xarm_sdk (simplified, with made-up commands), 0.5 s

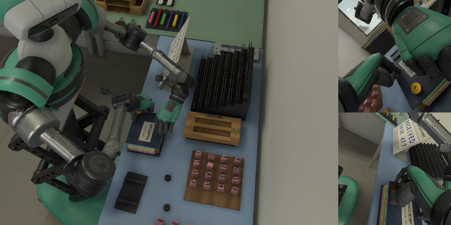R 300 69 61, -1 0 -100, 38 93 -1, 14, tips 18 26 106, 18 65 106, 6 44 73, -10 40 65, -21 40 58. L 396 -16 76, -12 -33 -94, 33 88 -35, 0, tips 16 -50 116, 27 -49 125, 5 -40 119, -10 -42 60, -21 -40 54. Base. Camera 562 -761 1184, -11 60 -79, 98 18 0
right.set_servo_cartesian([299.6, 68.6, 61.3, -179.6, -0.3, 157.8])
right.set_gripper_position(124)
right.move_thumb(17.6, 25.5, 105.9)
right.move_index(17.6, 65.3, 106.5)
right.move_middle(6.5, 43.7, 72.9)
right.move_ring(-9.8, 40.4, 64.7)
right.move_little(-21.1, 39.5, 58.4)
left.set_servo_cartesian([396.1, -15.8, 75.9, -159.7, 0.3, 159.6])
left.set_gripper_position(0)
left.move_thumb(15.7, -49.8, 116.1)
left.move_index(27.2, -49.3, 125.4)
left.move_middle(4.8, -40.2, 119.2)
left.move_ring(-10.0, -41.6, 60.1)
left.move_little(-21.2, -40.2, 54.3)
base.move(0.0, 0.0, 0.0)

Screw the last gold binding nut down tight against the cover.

right.set_servo_cartesian([303.1, 69.8, 61.3, -180.4, -0.8, 169.3])
right.set_gripper_position(135)
right.move_thumb(17.1, 25.7, 106.8)
right.move_index(17.2, 67.7, 107.7)
right.move_ring(-9.7, 40.3, 64.8)
right.move_little(-20.8, 39.5, 58.7)
left.set_servo_cartesian([395.4, -15.9, 68.8, -160.0, 0.2, 159.5])
left.set_gripper_position(3)
left.move_thumb(9.4, -41.1, 118.7)
left.move_index(28.8, -52.7, 126.2)
left.move_middle(3.0, -52.7, 126.5)
left.move_ring(-10.1, -41.7, 60.2)
left.move_little(-21.0, -41.0, 53.9)
base.move(0.0, 0.1, 0.0)
